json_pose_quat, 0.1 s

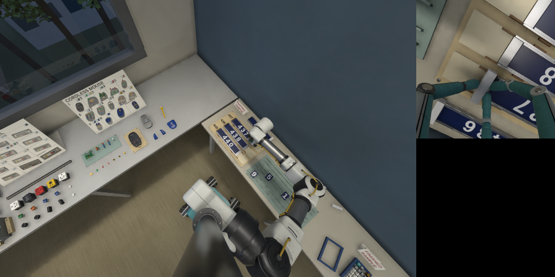R 541 83 27, 9 -1 -100, 17 99 0, 15, tips 0 -18 199, 10 8 198, -9 8 198. Base. Camera 21 35 1145, 26 25 -93, 69 -72 0
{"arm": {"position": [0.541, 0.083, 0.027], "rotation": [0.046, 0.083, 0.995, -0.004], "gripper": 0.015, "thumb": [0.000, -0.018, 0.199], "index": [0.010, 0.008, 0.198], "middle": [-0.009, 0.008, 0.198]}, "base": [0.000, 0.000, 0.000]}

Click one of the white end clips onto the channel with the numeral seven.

{"arm": {"position": [0.542, 0.089, 0.023], "rotation": [0.057, 0.083, 0.995, -0.005], "gripper": 0.013, "thumb": [0.000, -0.015, 0.198], "index": [0.011, 0.006, 0.198], "middle": [-0.010, 0.006, 0.198]}}
